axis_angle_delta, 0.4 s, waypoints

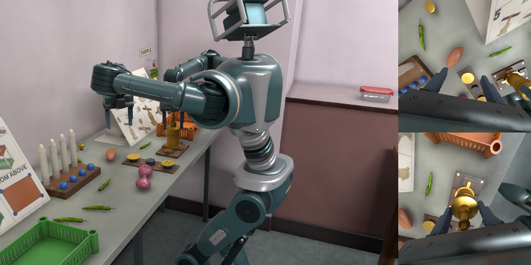R 350 -32 114, 1 0 -100, -76 -65 0, 60. L 493 136 145, 0 -1 -100, -55 -84 1, 76. Base. Camera -433 1170 642, 45 -82 -36, -87 -49 3

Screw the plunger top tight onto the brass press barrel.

right position: 0.1 0.0 0.0; rotation: 0.00 0.00 -1.00 21.5; gripper: 7.0
left position: 0.0 0.0 0.1
base: -0.1 0.0 0.0
